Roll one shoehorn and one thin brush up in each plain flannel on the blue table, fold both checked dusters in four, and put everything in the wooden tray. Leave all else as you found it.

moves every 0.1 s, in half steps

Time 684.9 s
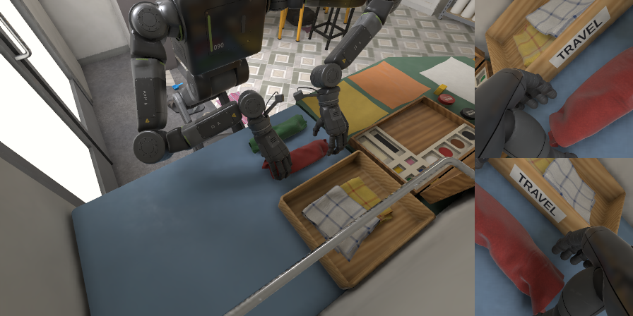C555 R527656355500600500566500425085t515497624i521596625m504596625r487597622l473594607e437629354 L571656376500600500463500593076t515499624i521408626m504408625r487407621l473406608e610569449

R499520502500496500500 L497520501500504500500e500524500
R499518502 L497518501e502528505
R499516502 L500514500e504526508
R499512502 L500510500
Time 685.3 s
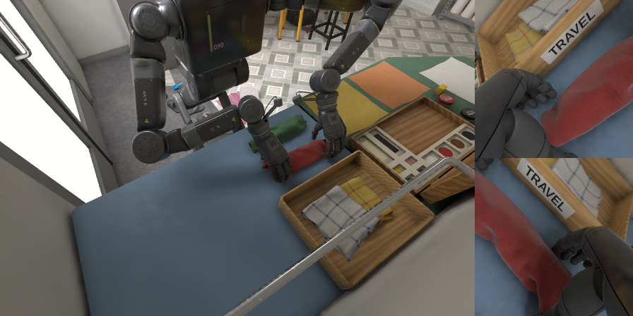C555 R527660355500600500568500426085t515497624i521596625m504596625r487597622l473594607e435630355 L571660376500600501465499594076t515499624i521408626m504408625r487407621l473406608e610574450

R497508501 L497508501
L497502501
L497500501
hold
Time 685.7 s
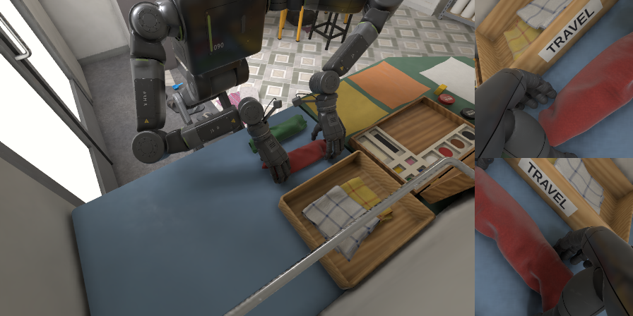C555 R527661355500600500567500426085t515497624i521596625m504596625r487597622l473594607e435631356 L571661376500600500465500594076t515499624i521408626m504408625r487407621l473406608e610575450

hold
Rt500506500i500494500m500494500r500495500l500493502 Lt500495500i500504500m500506500r500506500l500504501
Rt500512500i500489500m500488500r500489500l500488502 Lt500489500i500510500m500511500r500512500l500510502
Rt500513500i500488500m500487500r500488500l499491501 Lt500488500i500510500m500512500r500512500l500511501
Rt500512500i500488500m500488500r500488500l499499499 Lt500489500i500510500m500511500r500510500l500506500
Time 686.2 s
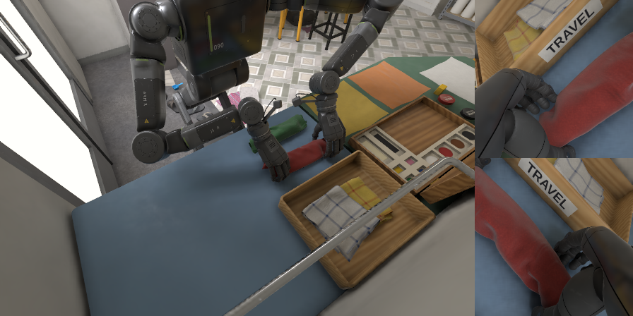C555 R527661355500600500567500426065t515507624i521587625m504587625r487587622l473582610e435631356 L571661376500600500465500594059t515490624i521415626m504417625r487417621l473415609e610576450

Rt500502500i500499500m500499500r500494500l499501499 Lt500497500i500504500m500505500l500504500
Rt500506500i500496500m500499500r500495500l500498500 Lt500497500i500504500m500504500l500503500
Rt501511499i499494500m500498500r500496500l500495500 Lt500501500i500501500m500501500r500502500l500504500
Rt501512499 Lt500496500i500503500m500501500r500504500l500505500
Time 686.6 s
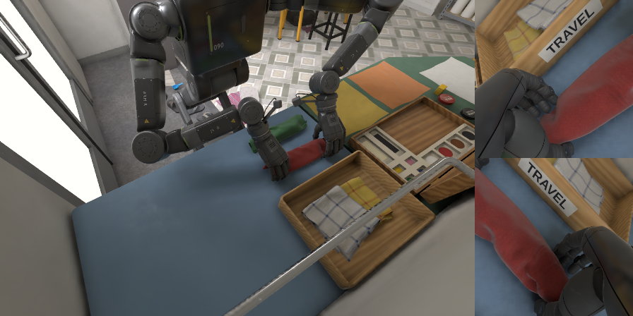C555 R527661355500600500567500426049t515518624i521580625m504582625r487579622l473581609e435631356 L571661376500600500465500594050t515486625i521419626m504423625r487423621l473421609e610576450

Rt501510499i500493500m500495500r500496500l500496500 Lt500491499i500506499m500503499r500504500l500504500
Rt500507499i500493499m500494499r500495500l500495500 Lt500488498i500508499r500504500l500503500
Rt500503500i500495499m500495500r500494500l500494500 Lt501490498i500508499m500505499r500504500l500503500
Rt499500500m500496500r500494500l500494500 Lt500495499m500504500r500504500l500504500
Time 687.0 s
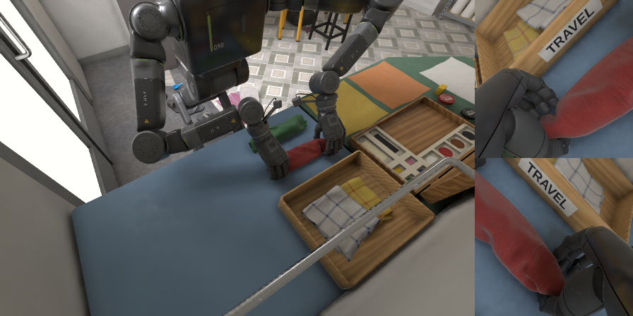C555 R527661355500600500567500426034t516525623i521573625m504575625r487573622l473575609e435631356 L571662376500600500465500594033t516474623i521426625m504427624r487428622l473425609e610576450

Rr500495500 Lt500500501r500504500l500504500
Rt500498500m500498500l500497500 Lt500502501m500502501r500504500l500504500
Rt500498501i500500501r500498500 Lm500502501l500504500
Rt500498501 Lt500502500r500503500
Rt500501500i500498500m500499500r500499500l500499500 Lt500499500i500502500m500502500l500502500
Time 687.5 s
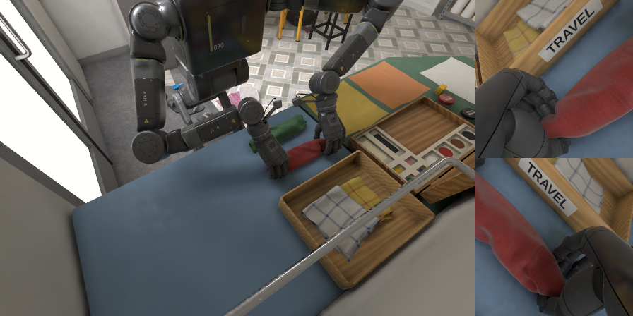C555 R527661355500600500567500426036t515523624i521573625m504573625r487569622l473571609e435631355 L571661376500600500465500594032t515476624i521428625m504430625r487433621l473431609e610575450

Rt500507499i500496499m500497500r500499500l500498500 Lt500494499i500504500m500503499
Rt501510498i500494499m500496500r500498500 Lt500491499i500505500m500503499l500501500
Rt501509498 Lt500491498i500505499m500503499r500501500l500502500
Rt501507499i500495500m500497500r500498500l500498500 Lt500493499i500505500m500503500r500502500l500503500
